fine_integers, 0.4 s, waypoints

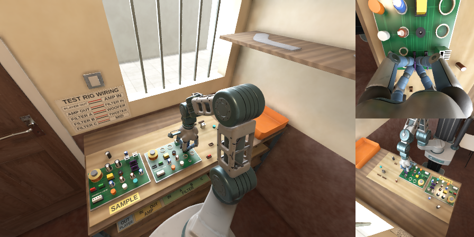R 441 -153 67, -1 1 -100, 70 -72 -1, 9, tips 0 -14 155, 14 0 156, 0 15 157, -14 0 156. Base. Camera 13 124 714, 67 -35 -65, -46 -89 0
44137,-15327,6717,-28984,-11761,96,942,0,-1372,15523,1394,0,15584,0,1470,15671,-1400,0,15627,0,0,0

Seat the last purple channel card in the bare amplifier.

44113,-15068,5748,-28989,-11871,268,17,0,532,14470,-1658,0,13534,0,-1633,13519,1556,0,13573,1,1,4
